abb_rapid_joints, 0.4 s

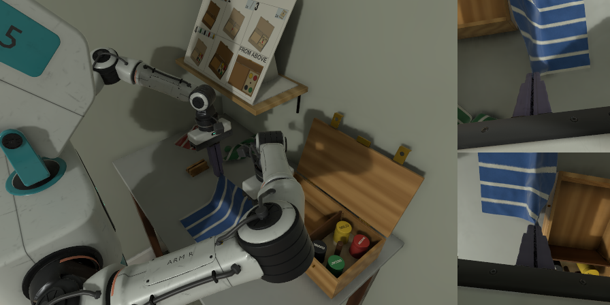R joints 113 28 -118 89 -69 75 -37, 501 -148 136, 0 0 -100, 100 1 0, 2. L joints 112 26 -117 89 116 -67 -36, 500 90 136, 0 -17 -99, -100 -1 0, 2. Torso joints 321. Base. Camera 143 -538 818, 41 65 -64, 82 -58 -5
T_ROB_R: MoveAbsJ [113.0,28.0,-118.0,89.2,-68.6,74.7,-37.0], vmax, fine, tool0;
T_ROB_R: g_MoveTo 1.8;
T_ROB_L: MoveAbsJ [111.9,26.4,-116.7,89.2,116.4,-66.6,-36.0], vmax, fine, tool0;
T_ROB_L: g_MoveTo 1.8;
Set_torso [321.3];
Set_base [0.0,0.0,0.0];

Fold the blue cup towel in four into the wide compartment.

T_ROB_R: MoveAbsJ [113.4,28.7,-118.0,91.5,-69.0,74.2,-36.1], vmax, fine, tool0;
T_ROB_R: g_MoveTo 0.0;
T_ROB_L: MoveAbsJ [112.4,27.7,-116.9,92.2,115.6,-65.9,-34.2], vmax, fine, tool0;
T_ROB_L: g_MoveTo 0.0;
